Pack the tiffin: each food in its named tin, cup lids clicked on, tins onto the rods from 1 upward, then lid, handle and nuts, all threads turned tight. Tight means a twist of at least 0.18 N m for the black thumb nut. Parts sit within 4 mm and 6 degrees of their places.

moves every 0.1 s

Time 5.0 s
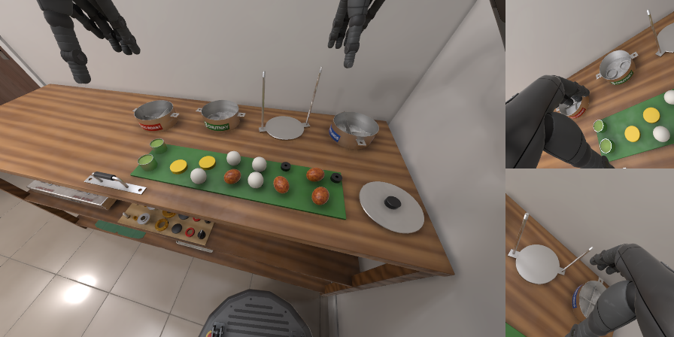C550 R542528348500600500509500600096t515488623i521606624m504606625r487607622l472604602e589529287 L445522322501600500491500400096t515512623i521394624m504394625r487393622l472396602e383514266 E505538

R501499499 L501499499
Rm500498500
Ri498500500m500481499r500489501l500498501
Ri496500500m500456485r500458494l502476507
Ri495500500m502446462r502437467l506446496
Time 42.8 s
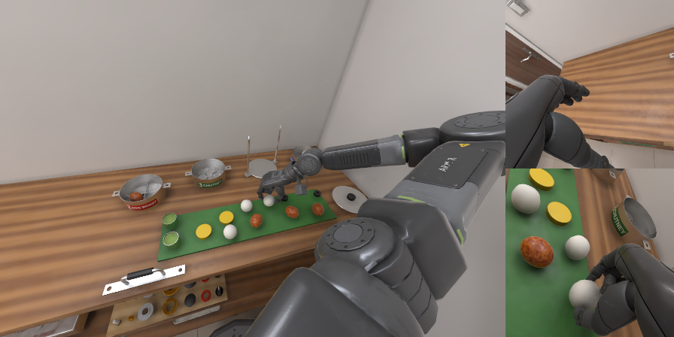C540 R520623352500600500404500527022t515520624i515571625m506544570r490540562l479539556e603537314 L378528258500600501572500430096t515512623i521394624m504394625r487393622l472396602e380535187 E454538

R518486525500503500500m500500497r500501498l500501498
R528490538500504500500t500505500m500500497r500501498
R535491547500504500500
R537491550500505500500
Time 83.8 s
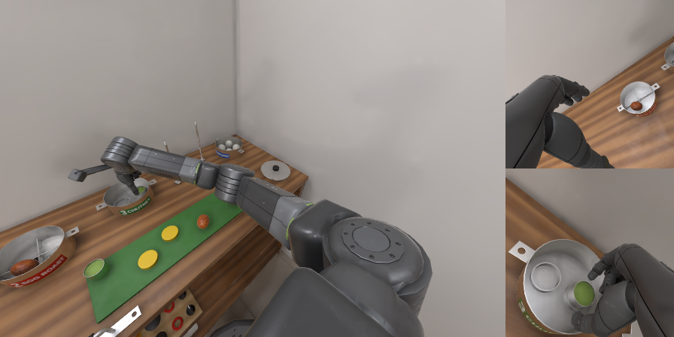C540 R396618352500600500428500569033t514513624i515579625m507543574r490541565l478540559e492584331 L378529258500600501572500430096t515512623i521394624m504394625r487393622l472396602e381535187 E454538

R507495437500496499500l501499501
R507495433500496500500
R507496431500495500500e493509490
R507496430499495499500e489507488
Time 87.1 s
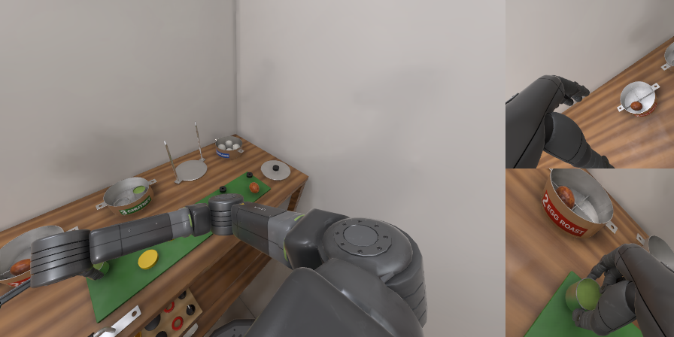C540 R401626292500600500419500559025t515518624i515573625m507544571r490540563l479539558e487599318 L378529258500600501572500430096t515512623i521394624m504394625r487393622l472396602e381535188 E454538

R499478506i500494499m500500497r500500497l501501497
R497479513m500500497r500500497
R494479524m500500497l500501498e498483510
R490478534r500501498l500501498e499480513
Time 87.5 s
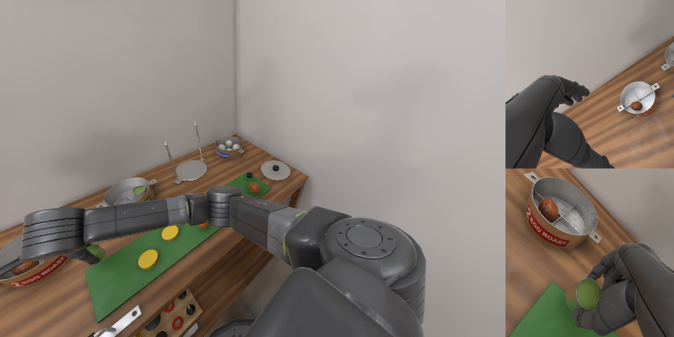C540 R399617300500600500419500559025t515518624i515573625m507544568r490540560l479540555e486594320 L378529258500600501572500430096t515512623i521394624m504394625r487393622l472396602e381535188 E454538

R488480542
R487485544500499500500
R486488548
R486492549
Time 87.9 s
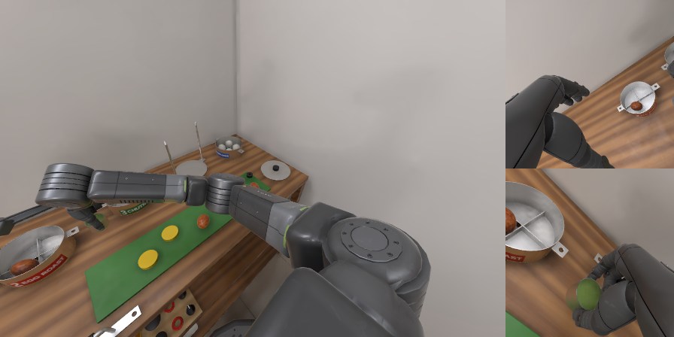C540 R392611319501600500419501558025t515518624i515573625m507544567r490541559l479541554e486587325 L378529258500600501572500430096t515512623i521394624m504394625r487393622l472396602e381535188 E454538

R485495550501499501500
R485498551
R486499548
R488499542
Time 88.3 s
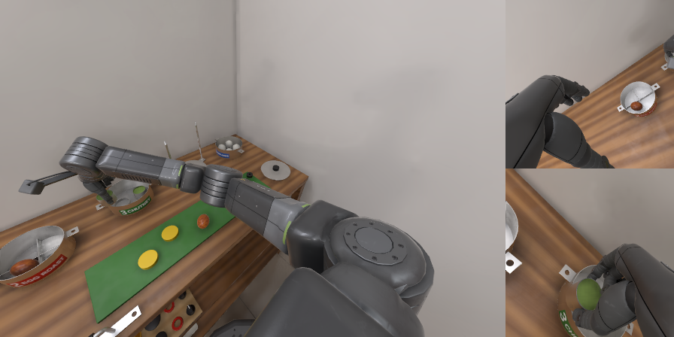C540 R385611340501600500418500557025t515518624i515573625m507544567r490541559l479541554e484581326 L378529258500600501572500430096t515512623i521394624m504394625r487393622l472396602e381535187 E454538

R491499533
R494501523500499500500
R497506511
R500510504
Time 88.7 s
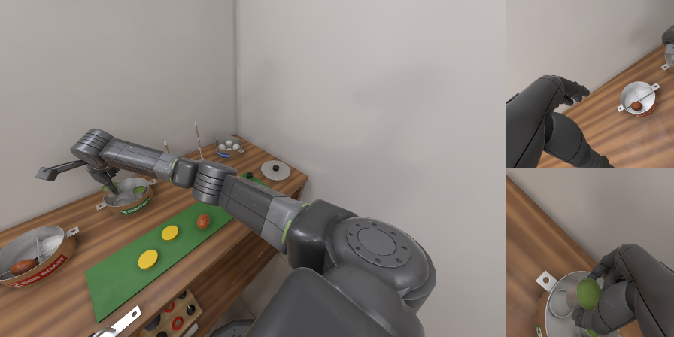C540 R383613349501600500418501557025t515519624i515573625m507544567r490541559l479541554e480576324 L379529258500600501572500430096t515512623i521394624m504394625r487393622l472396602e381535187 E454538

R501508500
hold
hold
hold
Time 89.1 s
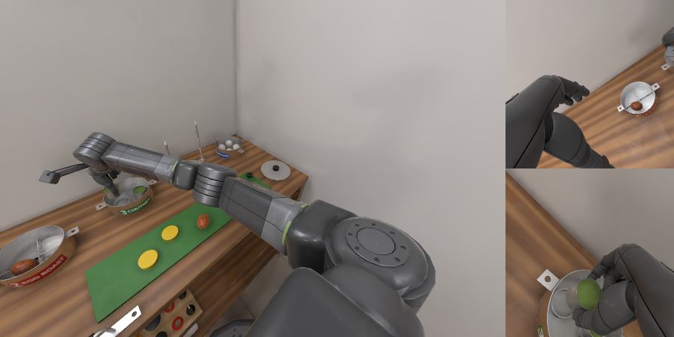C540 R383615349501600500418501557025t515519624i515573625m507544567r490541559l479541554e480578323 L379529258500600501572500430096t515512623i521394624m504394625r487393622l472396602e381535187 E454538

R502510500501500501500
R502521500
R503525500e503510499
R502521500
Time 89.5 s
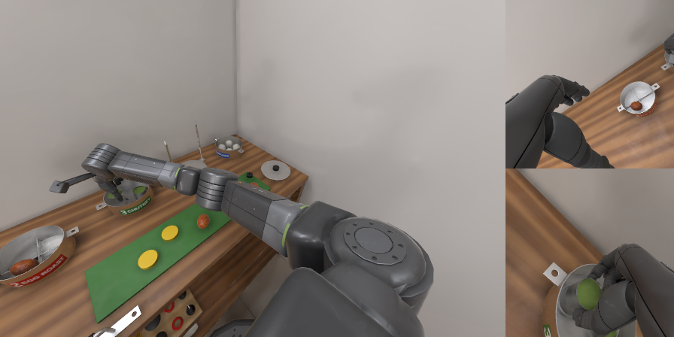C540 R383623349500600501418500557025t515519624i515573625m507544567r490541559l479541554e481581323 L378529258500600501572500430096t515512623i521394624m504394625r487393622l472396602e381535187 E454538

R502512500t502507499m500501499r500501499
R501503499
hold
hold
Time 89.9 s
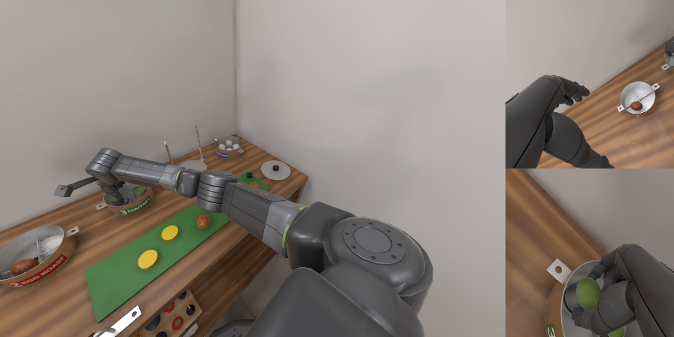C540 R383626349500600501418500557025t516519624i515573625m507545566r490542559l479541554e481582323 L379529258500600501572500430096t515512623i521394624m504394625r487393622l472396602e381535187 E454538

R502499500499500500500t500506499
R502500500
R502501500
R501502500
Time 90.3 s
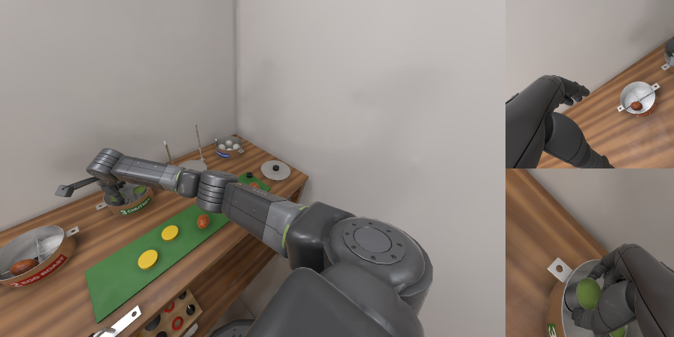C540 R383626349500600500418500557025t516519624i515573625m507545566r490542559l479541554e481582323 L379529258500600501572500430096t515512623i521394624m504394625r487393622l472396602e381535187 E454538

R501503500
R502504500
R502505500
R502504500
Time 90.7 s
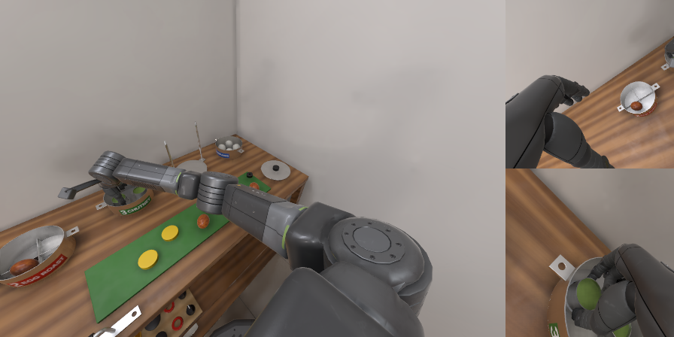C540 R383629349500600500418500557025t516519624i515573625m507545566r490542559l479541554e481583322 L379529258500600501572500430096t515512623i521394624m504394625r487393622l472396602e381535187 E454538

hold
Rt499506499
R501499500
hold
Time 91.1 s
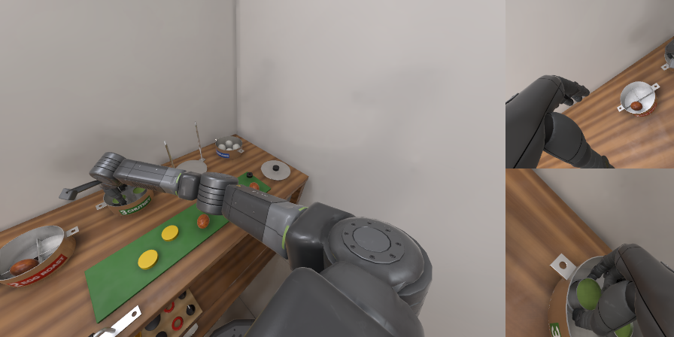C540 R383629349500600500418500557025t515519624i515573625m507545566r490542559l479541554e481584322 L379529258500600501572500430096t515512623i521394624m504394625r487393622l472396602e381535187 E454538

hold
hold
Li499500500m500507500r500502500
Li497500500m500533494r500520501l501508504
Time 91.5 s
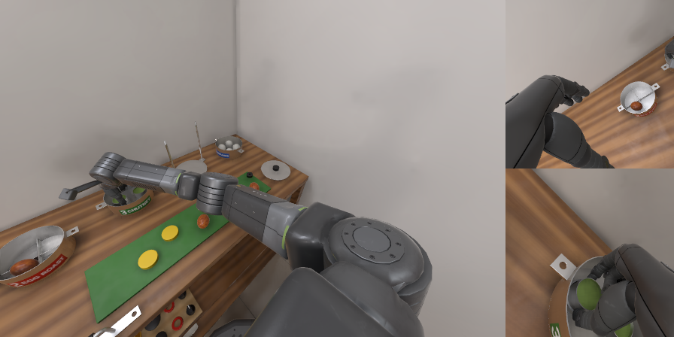C540 R383629349500600500418500557025t515519624i515573625m507545566r490542559l479541554e481584322 L379529258500600501572500430096t515512623i520394624m504399625r488395622l472396602e381535187 E454538

Li495500500m501555473r501551487l503537506
Lm502549457r502561457l507561486
Li497500500m502526462r502540448l506552460
Ll504524456
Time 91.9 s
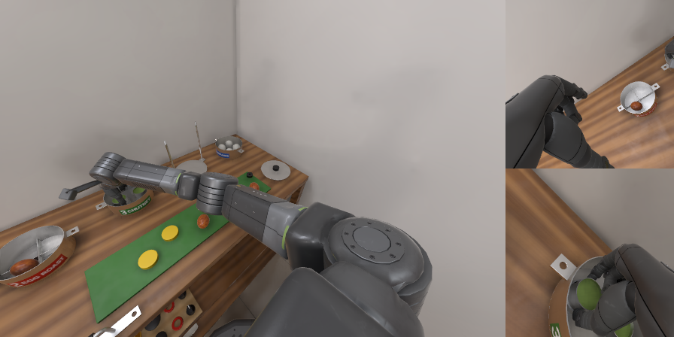C540 R383629349500600500418500557025t515519624i515573625m507545566r490542559l479541554e481584322 L379529258500600501572500430071t515512623i515395624m506456581r490460575l479462578e381535187 E454538

Lm500502493r501501488l500503472
Lm500500495r500500498l500500492
Rt500505500i501495500 Lt500498501i500507502r500500497l500499496
Rt500502500i500498500 Lt500492501i500512501
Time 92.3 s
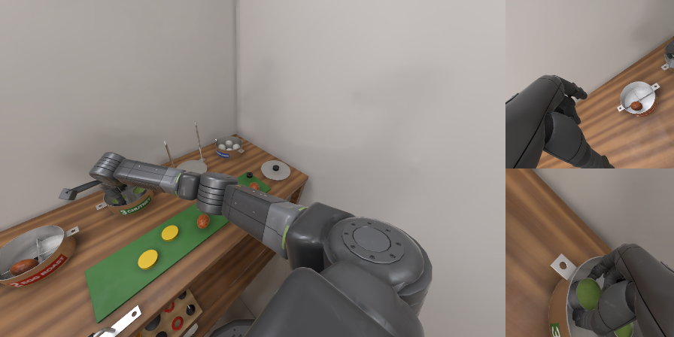C540 R383629349500600500418500557026t515518624i515573626m507545566r490542559l479541554e481584322 L379529258500600501572500430068t515511623i515399625m506456575r490460568l478461561e381535187 E454538

Rt500499500i500501500 Lt500488501i500515501m500500499
Rt500499500 Lt500487501i500511500r500500499
Rt500498500i500502500 Li500505500
Rt500498500i500502500 Li500504500
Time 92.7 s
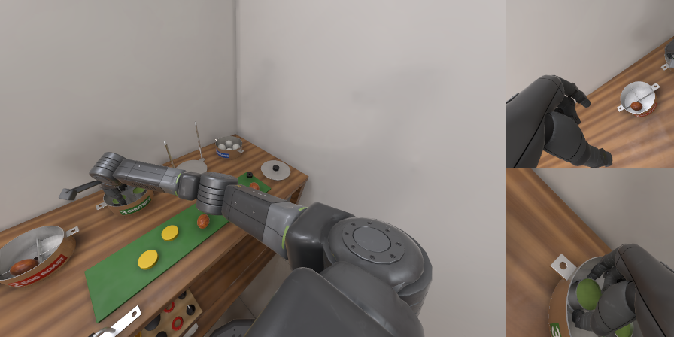C540 R383629349500600500418500557028t515516625i515575626m507545566r490542559l479541554e481584322 L379529258500600501572500430047t515496626i515413626m506456574r490460567l478461559e381535187 E454538

Rt500496500i500504500 Lt500497498
Rt500498500i500504500m500499503r500500502l500500502 Lt500499500i500505500
Rm500499505l500500503 Lt500482500i501521498m500500498r500499498l501500498
Rm500500506 Lt500497500i500499500m501500500r500500499l501500500
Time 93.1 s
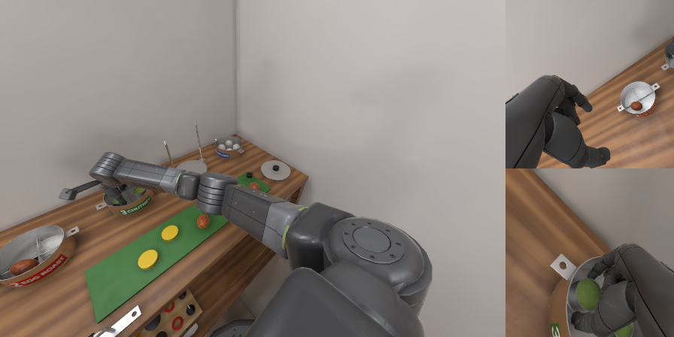C540 R383629349500600500418500557032t515514624i515579626m507543570r490542561l478541556e481584322 L378529258500600501572500430030t515487625i516427625m506456573r490460565l479460558e381535187 E454538

R502497500m500500504r500500502 L503500501m500500501
R502486500m500500503l500500502 L510506506500501500500m500500501r500500501e501497497
R503475500r500500502 L518515514500502500500i500497500e502494494
R509473502r500500502 L527524521500504500500e503490494
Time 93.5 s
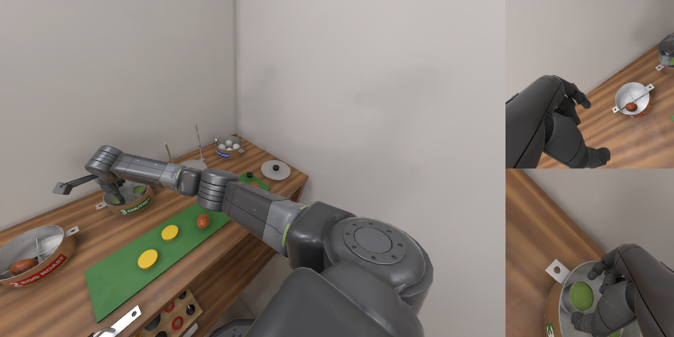C540 R384622349500600500418500557032t515514624i515579626m507544574r490542563l478541558e482582323 L383533262500600501570500429041t515492625i515415626m506456574r490460566l479461559e381534186 E454538

R518476504r500500502l500499501 L535532528500506500500e501496504
R535483508 L539536531500508500500e498506517
R550489512499501500500r500499501 L541539533500509500500e497511524
R560491515r500499501l501499501 L541538533500509500500e498511527
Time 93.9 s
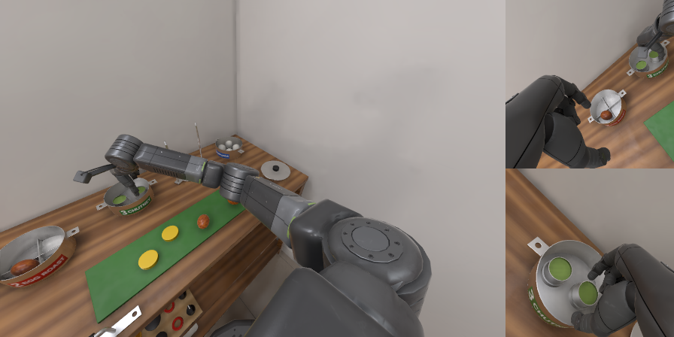C540 R400616353499600500418500557032t515514624i515579626m507544574r490541565l478540559e494585333 L399550276500600500561500421041t515492625i515415626m506456574r490460566l479461559e381535192 E454538

R564492514500501500500 L540538532500510500500e499513529
R565491514500502500500r500499501 L539538532500511500500e500514532
R565491514 L540538532500512500500
R565490514499501499500 L540537532501512500500
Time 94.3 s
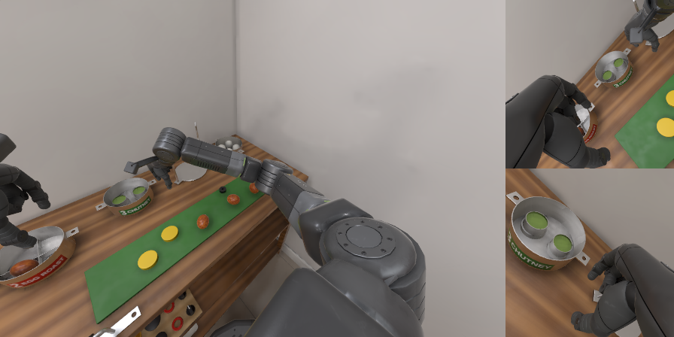C540 R427613359499600500419499559032t515514624i515579626m507544574r490540566l479539560e519588342 L416567290500600500547500412041t515492625i515415626m506456574r490460566l479461559e381540206 E454538

R565493514499501499500 L539539531501512500500e506524537
R565492515500502499500e562491507 L539539531500512500500
R565491514500502499500 L539539532500512500500
R564490514 L538537532501512500500
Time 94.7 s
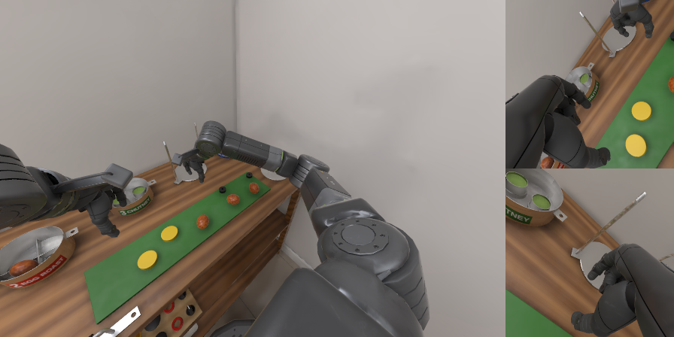C540 R454610365499600501421499561032t515514624i515579626m507544574r490540566l479539560e546585345 L433584304500600500530500405041t515492625i515415626m506456574r490460566l479461559e385549222 E454538

R565491514499501500500 L539539531501512499500
R563491513499502500500 L538538530501511500500
R562491513 L538538531501510500500
R560491513 L537537531501508500500
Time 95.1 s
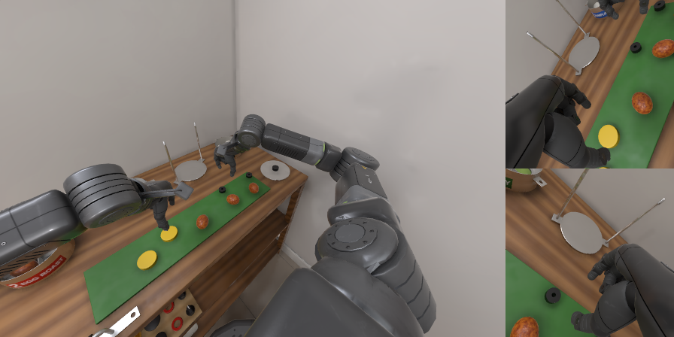C540 R482606371499600500422500563032t515514624i515579626m507544574r490540566l479539560e573575340 L450601318500600500515500401041t515492625i515415626m506456574r490460566l479461559e393560238 E454538

R557491512500501499500 L537537531500507500500e529519532
R544493508 L532533526501506500500e527516526
R530494506 L525529521501505500500e523515520
R515497503500500500500 L513525512
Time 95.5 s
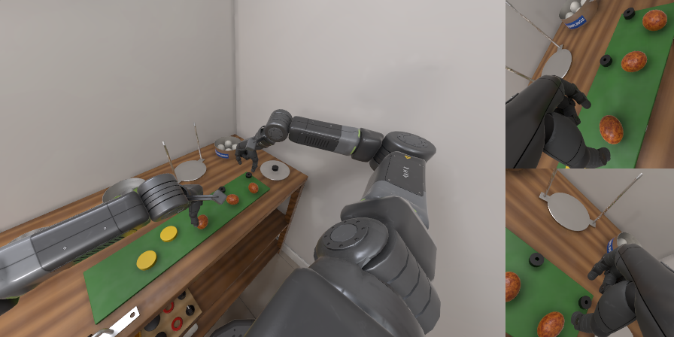C540 R498604375500600500423500563032t515514624i515579626m507544574r490540566l479539560e589557331 L462616329500600499506499400041t515492625i515415626m506456574r490460566l479461559e404567249 E454538

L504521504
L499511500
hold
L499499499
hold
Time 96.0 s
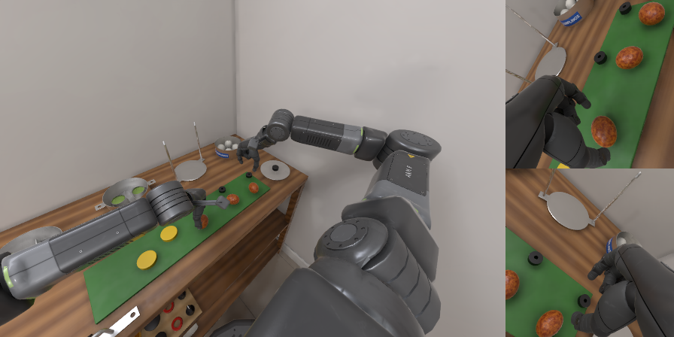C540 R499604375500600500423500563032t515514624i515579626m507544574r490540566l479539560e591556330 L463620330500600500506500400041t515492625i515415626m506456574r490460566l479461559e406571250 E454538

hold
hold
R499499498
R498499497 L499497498
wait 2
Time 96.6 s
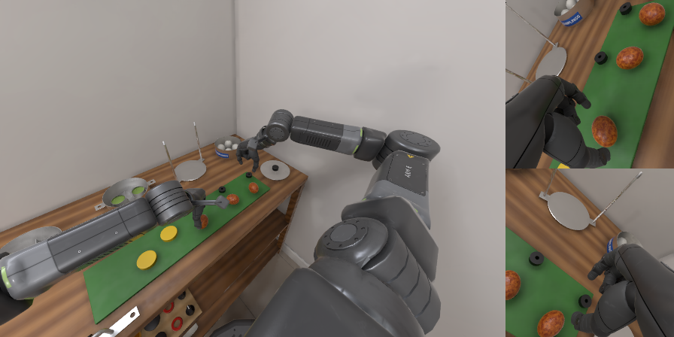C540 R499604375500600500423500563032t515514624i515579626m507544574r490540566l479539560e590556330 L463620329500600500506500400041t515492625i515415626m506456574r490460566l479461559e406571250 E454538

hold
L499509499500501500500
L498519499
L499523499
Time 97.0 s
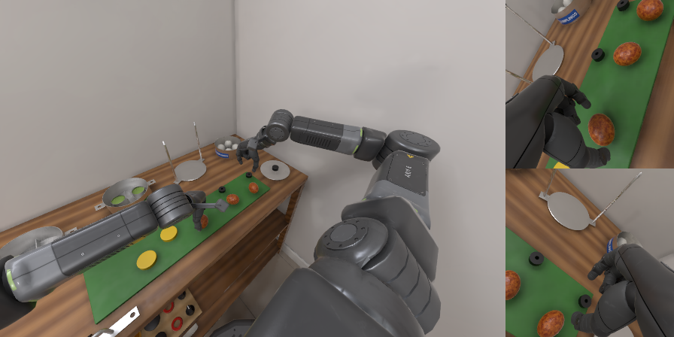C540 R499604375500600500423500563032t515514624i515579626m507544574r490540566l479539560e590556330 L462624329500600500505500400041t515492625i515415626m506456574r490460566l479461559e406573249 E454538

L499519499
L500511498
hold
hold
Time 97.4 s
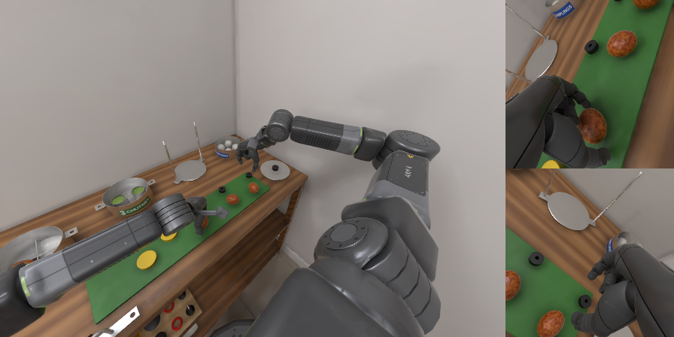C540 R499604375500600500423500563032t515514624i515579626m507544574r490540566l479539560e590556330 L462629329500600500505500400041t515492625i515415626m506456574r490460566l479461559e407576248 E454538

hold
E508500
E531501
E564502
E595503
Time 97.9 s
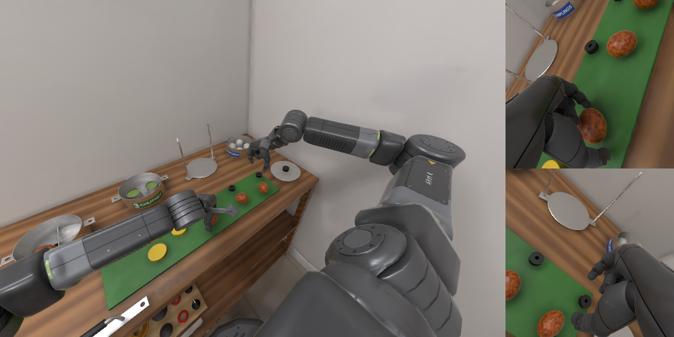C541 R514604374500600500430500571032t515514624i515579626m507544574r490540566l479539560e601556320 L473629333500600500495500400041t515492625i515415626m506456574r490460566l479461559e409576258 E460538

E614504
E615504
E597504
E565502
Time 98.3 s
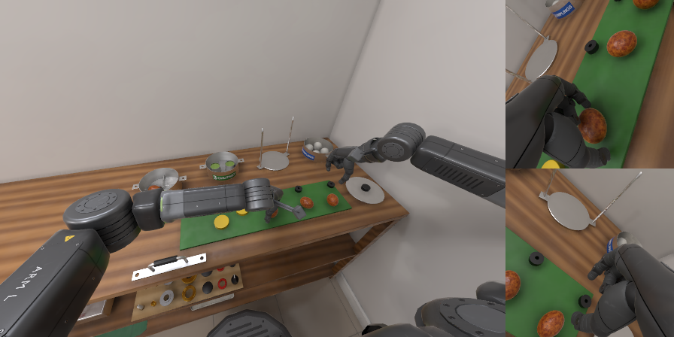C542 R579603351500600500470500595032t515514624i515579626m507544574r490540566l479539560e631555264 L524629333500600500450500413041t515492625i515415626m506456574r490460566l479461559e433576296 E487539

hold
hold
hold
hold
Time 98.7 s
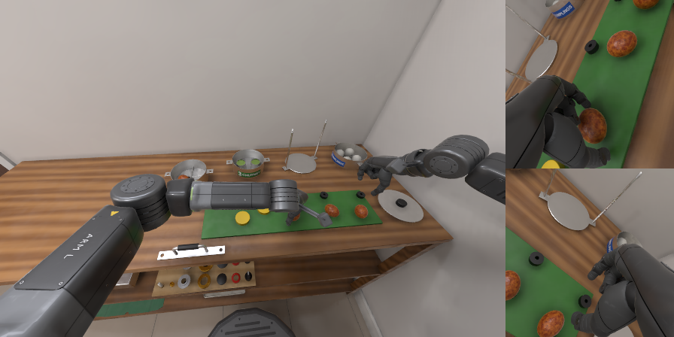C543 R593603341500600500481500598032t515514624i515579626m507544574r490540566l479539560e635555248 L536629330500600500440500420041t515492625i515415626m506456574r490460566l479461559e441575303 E494539

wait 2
Lt500498500i500501500
Lt500495500i500504500
Li500504500
Lt500496500i500505500
Lt500497500i500505500
